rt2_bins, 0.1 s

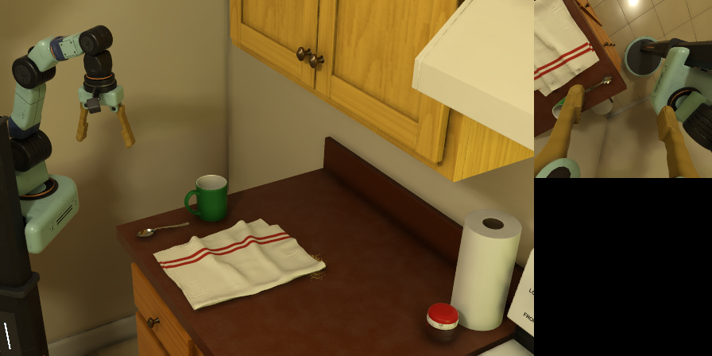R 11 -230 1209, 0 0 -100, 0 100 0, 100. Camera -1363 -935 1962, 85 21 -49, 25 -97 2

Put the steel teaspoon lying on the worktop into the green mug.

0 128 128 121 128 128 128 0
